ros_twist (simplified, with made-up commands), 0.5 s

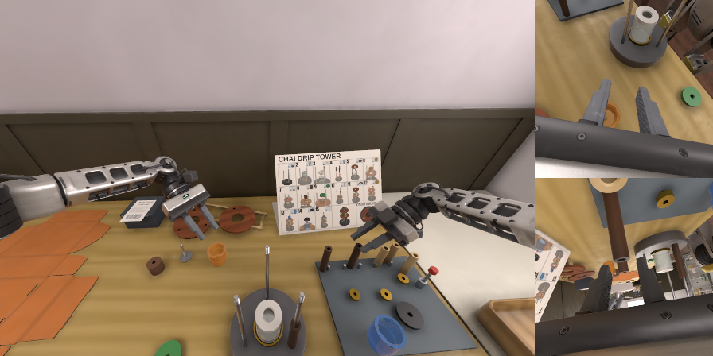R 496 -167 129, -32 70 -64, -91 -41 0, 33. L 414 248 168, -32 -69 -64, -90 43 -1, 33. Base. Camera 127 19 552, 82 18 -54, 21 -98 0

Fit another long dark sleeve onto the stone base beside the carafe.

right_twist: {linear: {x: 0.000, y: 0.000, z: -0.054}, angular: {x: 0.00, y: 0.00, z: 0.00}}
right_gripper: {position: 0.033}
left_twist: {linear: {x: 0.000, y: 0.000, z: 0.000}, angular: {x: 0.00, y: 0.00, z: 0.00}}
left_gripper: {position: 0.033}
cmd_vel: {linear: {x: 0.000, y: 0.000}, angular: {z: 0.000}}
